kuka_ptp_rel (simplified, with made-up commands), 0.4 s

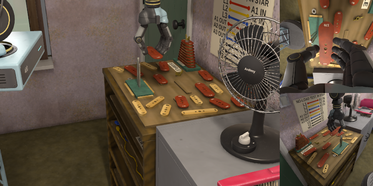R joints -49 37 -20 107 19 39 5, 589 362 194, 1 1 -100, 97 23 1, 40, tips 0 -34 175, 30 28 178, 0 28 178, -30 29 177. Torso joints 645. Camera 443 -1026 642, 6 90 -42, 100 -7 -1

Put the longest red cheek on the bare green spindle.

PTP_REL {A1 -2.48, A2 -1.90, A3 0.70, A4 5.47, A5 -0.06, A6 -3.03, A7 2.10}
GRIP(24.7)
